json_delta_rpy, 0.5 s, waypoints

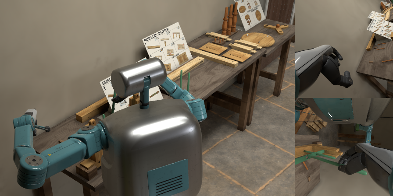R 419 -5 351, 48 54 -69, -75 67 0, 3, tips 14 36 124, 23 51 124, 6 56 126. L 362 402 352, 41 -11 -91, -87 23 -42, 28, tips 16 -17 107, 16 -77 107, 6 -44 74. Base. Camera -1162 591 1387, 77 -37 -52, -44 -90 0

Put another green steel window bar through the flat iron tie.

{"right": {"position": {"x": 8.5, "y": -11.2, "z": -6.3}, "grip": 0.00, "thumb": {"thumb_x": -0.4, "thumb_y": 10.7, "thumb_z": -3.2}, "index": {"index_x": -0.2, "index_y": -0.9, "index_z": -0.4}, "middle": {"middle_x": -0.5, "middle_y": -10.3, "middle_z": -5.0}}, "left": {"position": {"x": 0.0, "y": 0.0, "z": -0.1}, "thumb": {"thumb_x": 0.1, "thumb_y": 0.0, "thumb_z": 0.0}, "index": {"index_x": 0.0, "index_y": 0.1, "index_z": -0.1}, "middle": {"middle_x": 0.0, "middle_y": 0.1, "middle_z": -0.7}}, "base": {"forward": -0.1, "left": 0.0, "turn_left": 0.0}}
